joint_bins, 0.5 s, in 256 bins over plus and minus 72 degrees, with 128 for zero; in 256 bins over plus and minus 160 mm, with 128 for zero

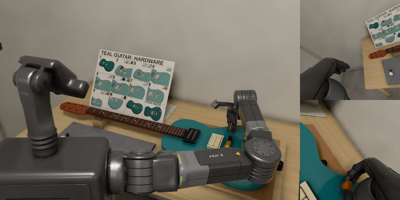R joints 66 82 -56 80 82 -56 -1, 506 -587 69, 1 -7 -100, 100 -4 1, 17, tips 16 31 124, 24 63 125, 6 63 125, -10 43 56, -22 42 51. L joints 139 51 -68 94 96 -115 46, 389 268 460, 1 -1 -100, -100 0 -1, 96, tips 15 12 123, 21 -106 124, 4 -106 125, -13 -107 122, -28 -104 102. Torso joints 226. Base. Camera -529 -263 817, 86 2 -51, 1 -100 -2

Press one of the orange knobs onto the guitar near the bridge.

128 128 128 128 128 128 128 4 128 128 128 128 128 128 128 128 128 128 128 128 128 128 128 128 128 128 128 128 128 128 255 128 128 128 128 128 128 128 128 128 128 128 128 128 128 128 128 128 128 128
